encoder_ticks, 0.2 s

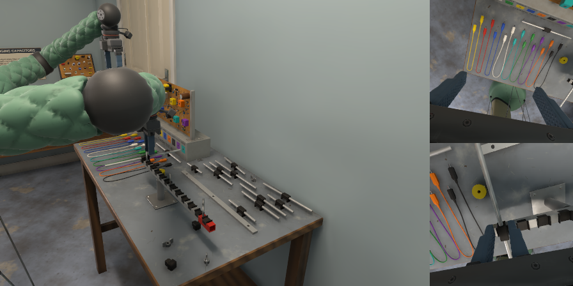R joints 104 10 -101 103 -79 78 -111, 633 199 134, 0 0 -100, 37 -93 0, 23. L joints 129 88 -97 123 109 -116 67, 491 535 367, 0 0 -100, 47 -88 0, 110. Torso joints 552. Camera 674 -834 577, 17 91 -38, 98 -17 3
3227,2159,895,3223,1145,2935,790,23,3521,3050,941,3446,3291,730,2808,110,552

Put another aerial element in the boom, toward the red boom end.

3230,2157,895,3177,1158,2944,848,23,3520,3050,941,3445,3291,731,2808,110,552
